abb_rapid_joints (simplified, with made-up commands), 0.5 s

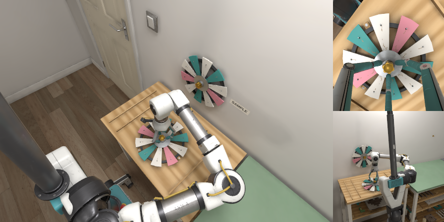R joints 103 31 -79 108 -87 100 -114, 480 -27 47, 0 0 -100, 98 20 0, 41, tips 0 -26 199, 23 14 199, -23 13 199. Torso joints 183. Camera 223 -313 867, 40 39 -83, 71 -71 1
MoveAbsJ [103.0,31.2,-79.1,108.4,-86.8,100.2,-113.8], v10, fine, tool0;
g_MoveTo 40.6;
Set_thumb [0.0,-26.4,199.1];
Set_index [23.3,13.6,199.2];
Set_middle [-23.1,13.4,199.5];
Set_torso [183.1];

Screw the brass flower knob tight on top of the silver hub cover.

MoveAbsJ [102.6,31.0,-78.7,108.4,-87.2,100.7,-155.4], v10, fine, tool0;
g_MoveTo 40.8;
Set_thumb [0.0,-25.7,199.0];
Set_index [23.0,13.6,199.1];
Set_middle [-22.6,13.6,199.4];
Set_torso [183.9];
